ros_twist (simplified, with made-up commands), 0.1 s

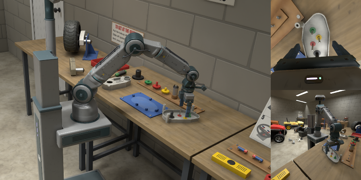R 557 -252 58, 0 4 -100, -36 -93 -4, 110. Base. Camera -498 -1463 888, 47 78 -42, 87 -48 7

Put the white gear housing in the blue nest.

twist: {linear: {x: 0.001, y: 0.005, z: -0.097}, angular: {x: 0.06, y: -0.01, z: 0.00}}
gripper: {position: 0.110}
cmd_vel: {linear: {x: 0.000, y: 0.000}, angular: {z: 0.00}}
